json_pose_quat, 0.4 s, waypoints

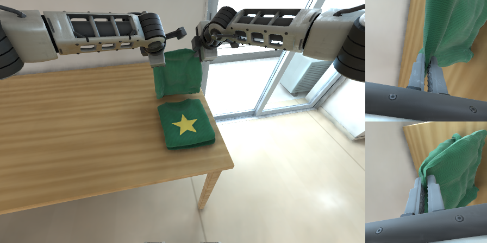R 706 -54 227, 69 24 -68, -67 -14 -73, 7. L 675 92 226, 73 7 -68, -67 -14 -73, 7. Base. Head 0 50. Camera 118 0 515, 64 0 -77, 0 -100 0
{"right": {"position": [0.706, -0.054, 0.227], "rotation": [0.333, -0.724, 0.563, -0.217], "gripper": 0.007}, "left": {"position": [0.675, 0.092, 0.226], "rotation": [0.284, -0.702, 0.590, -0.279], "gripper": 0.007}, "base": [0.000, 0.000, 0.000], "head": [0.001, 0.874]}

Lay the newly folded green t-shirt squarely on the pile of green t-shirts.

{"right": {"position": [0.579, -0.079, 0.198], "rotation": [0.332, -0.725, 0.564, -0.215], "gripper": 0.005}, "left": {"position": [0.547, 0.069, 0.198], "rotation": [0.280, -0.704, 0.590, -0.280], "gripper": 0.004}}
